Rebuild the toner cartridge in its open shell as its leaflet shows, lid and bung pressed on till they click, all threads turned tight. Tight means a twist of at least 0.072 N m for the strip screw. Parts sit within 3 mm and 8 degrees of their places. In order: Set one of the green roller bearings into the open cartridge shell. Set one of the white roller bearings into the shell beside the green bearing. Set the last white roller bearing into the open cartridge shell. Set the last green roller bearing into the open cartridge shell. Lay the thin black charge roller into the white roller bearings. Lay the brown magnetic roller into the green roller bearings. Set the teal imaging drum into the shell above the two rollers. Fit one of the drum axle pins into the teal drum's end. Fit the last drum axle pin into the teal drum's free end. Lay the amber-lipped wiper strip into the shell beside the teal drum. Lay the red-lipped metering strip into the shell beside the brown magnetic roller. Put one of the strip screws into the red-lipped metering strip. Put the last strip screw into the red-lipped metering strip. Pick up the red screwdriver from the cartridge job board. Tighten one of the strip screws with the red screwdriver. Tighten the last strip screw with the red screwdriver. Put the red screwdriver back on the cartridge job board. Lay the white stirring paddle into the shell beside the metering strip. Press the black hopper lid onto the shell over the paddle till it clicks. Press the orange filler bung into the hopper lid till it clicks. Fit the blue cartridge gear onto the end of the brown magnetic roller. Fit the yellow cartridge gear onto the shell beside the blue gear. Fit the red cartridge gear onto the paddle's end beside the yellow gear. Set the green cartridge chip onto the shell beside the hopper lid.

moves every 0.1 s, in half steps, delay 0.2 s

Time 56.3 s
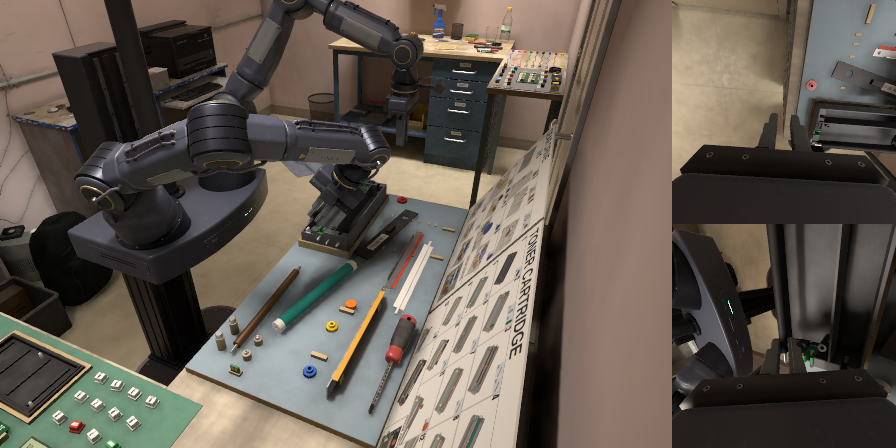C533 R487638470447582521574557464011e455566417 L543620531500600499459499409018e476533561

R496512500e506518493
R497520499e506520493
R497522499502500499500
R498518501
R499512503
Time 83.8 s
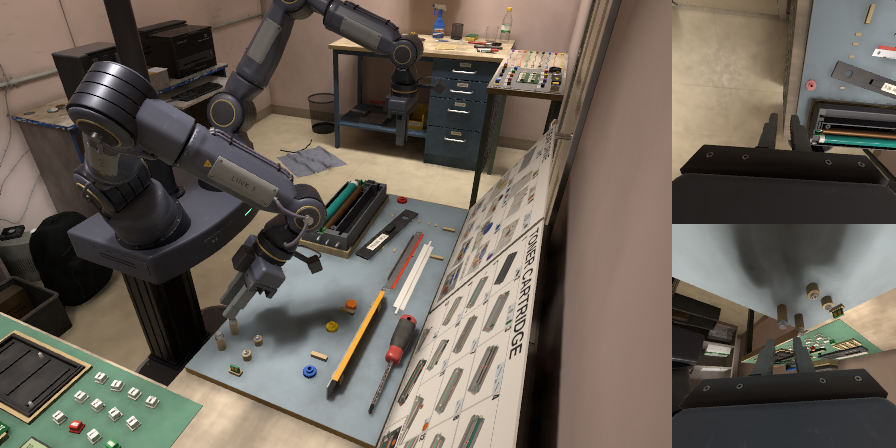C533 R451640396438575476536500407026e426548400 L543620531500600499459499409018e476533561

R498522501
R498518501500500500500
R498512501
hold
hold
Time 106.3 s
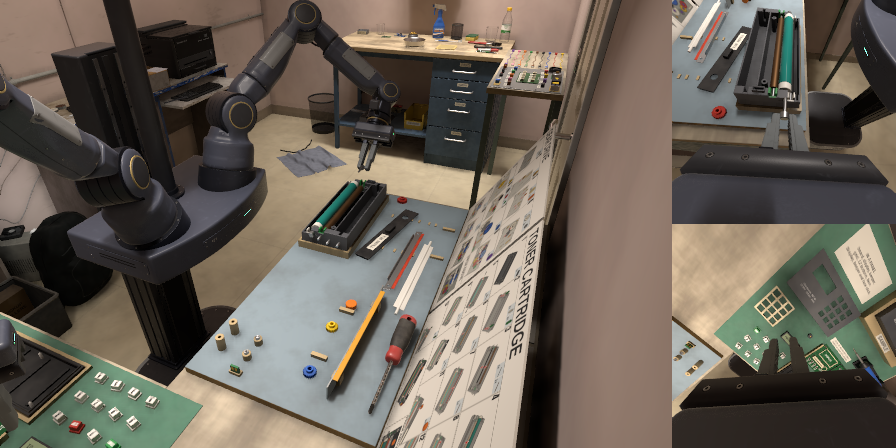C533 R405616325499600500414500449015e378539396 L518641532468567432409499542011e479556595

L495506493
L496500495
L498498495
L495498493
L495498493
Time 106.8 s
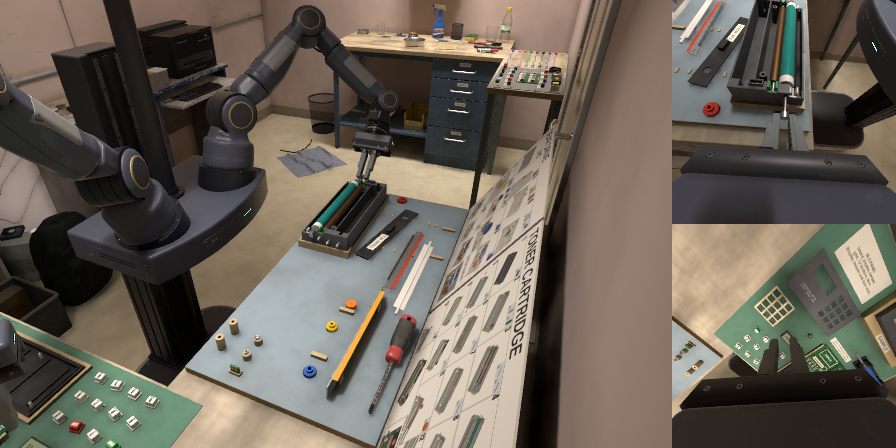C533 R405616325499600500414500449015e378539396 L517645530469567432409500541011e480557595

hold
hold
hold
L496500495
L493500488
L491500484
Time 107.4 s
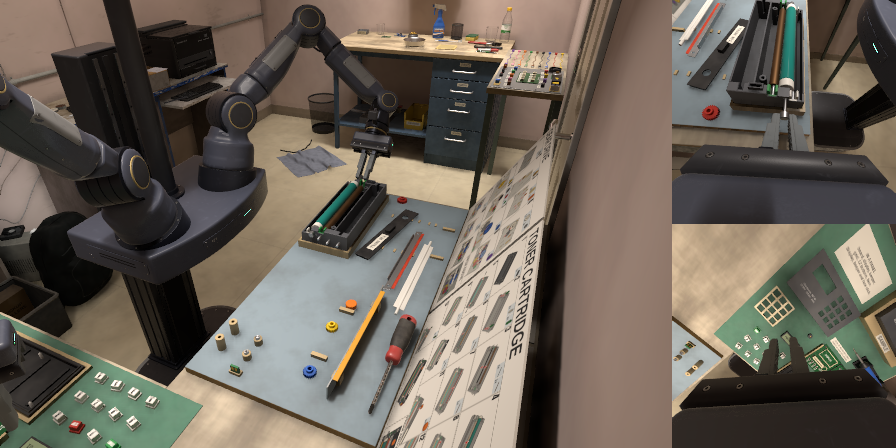C533 R405616325499600500414500449015e378539396 L517645529469567432409500541011e480557595

L492500486
L493498490
L496498495
hold
hold
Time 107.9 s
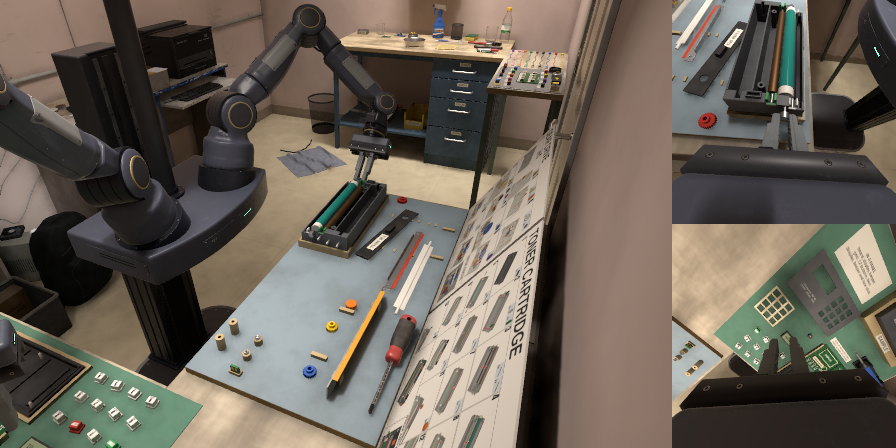C533 R405616325499600500414500449015e378539396 L515645526469567432409500541011e480556594

hold
L496500495
L494500492
L493500490
L493500490
hold
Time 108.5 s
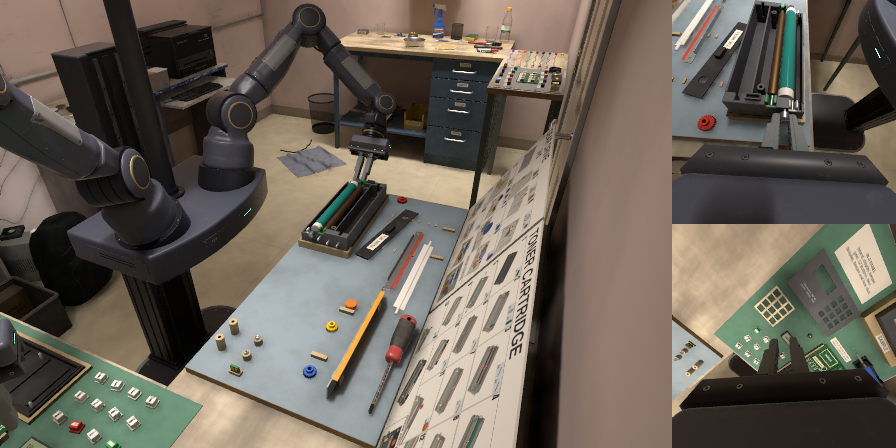C533 R405616325499600500414500449015e378539396 L514645524469567432409500541011e480556594

hold
L497500499500500500510
L498500501500500500503
hold
hold
hold
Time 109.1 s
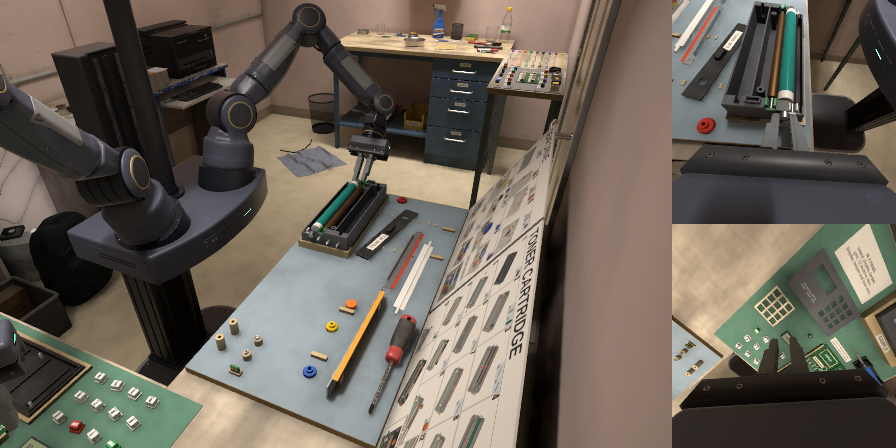C533 R405616325499600500414500449015e378539396 L514645524469567432409500541021e480556593

hold
hold
hold
R513502510499494498507 L501496506
R535506520499484498500 L503490512
R566512536500470500500 L507480521
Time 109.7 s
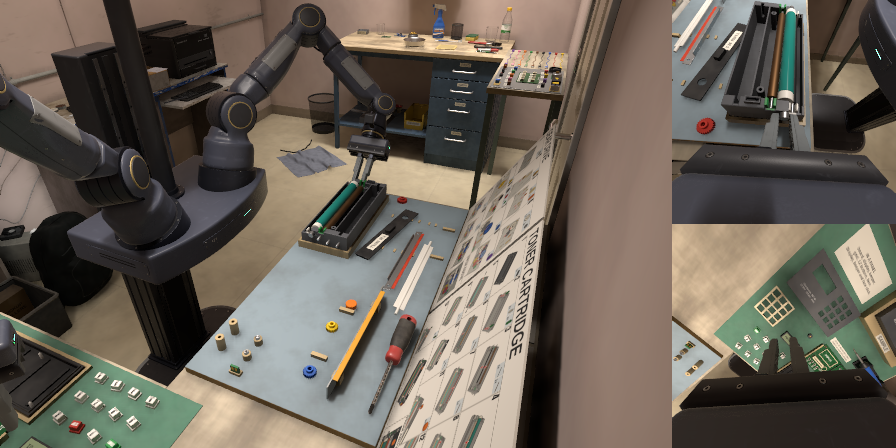C533 R406617326500600500415500448015e378539397 L514645524469567432409500541014e480556594

R591516552500458500500 L515468528503498501500
R611516563498446501500 L525452533518484512500
R621514567500438500500 L533440531537466521500
R620516565500434500500 L537448519549450527500
R621516567500430500500 L539460509555440526500
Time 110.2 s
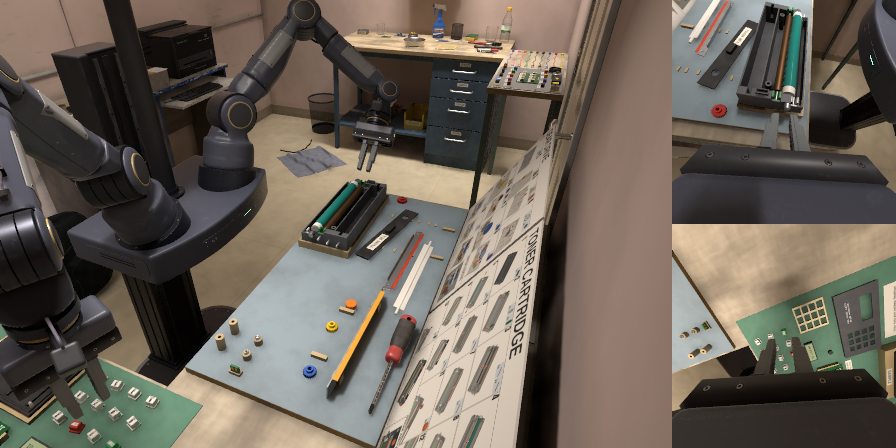C533 R431621339500600500444499417022e384538397 L520635531472574438405487528014e476547589

R621514567500430500500e544524476 L541470504555434522500
R622514569502428499500 L542474501554430518500
R621516567502424499500 L541476499551426512500
R620516565499420498500 L543476499549426507500
R621520567499416498500 L543476499545426502500
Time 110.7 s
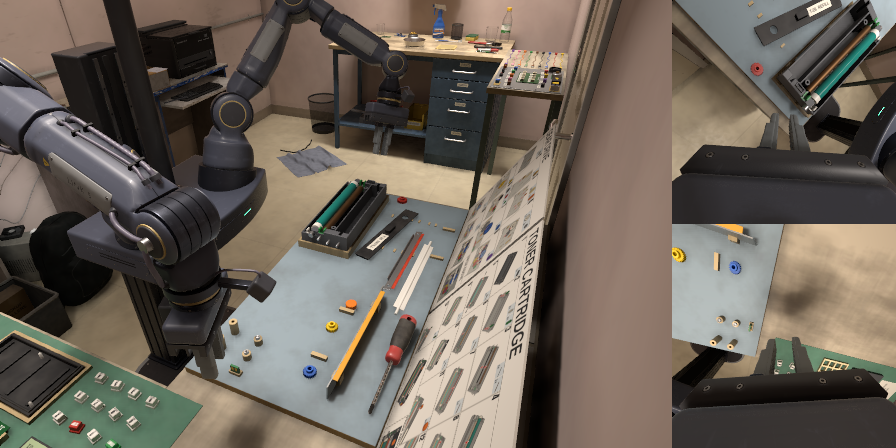C533 R465625357499600500508500400022e398545391 L531627532486594468414473458014e474536574

R618526564500416500500 L539478498537434499500
R615534563500414500500 L535478500529444496500
R604540557499416498500 L529478501524456494500
R579544546499428498500e570558500 L520482500515468495500
R552542529499446498500e549550498 L511488500509482496500
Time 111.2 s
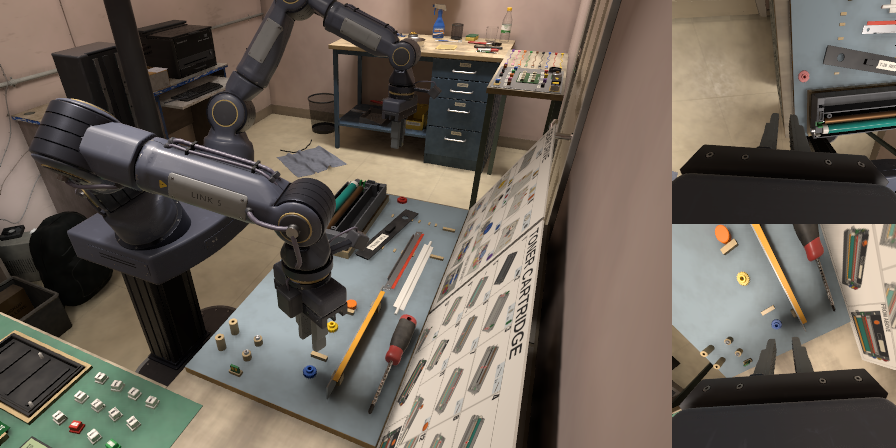C533 R497634373500600500577500437022e422558389 L542621531498600496451495413014e476534563

R526534515499470498500 L503494501504492498500
R510524507
R501516502500498500500 L498498501
R498508501
hold
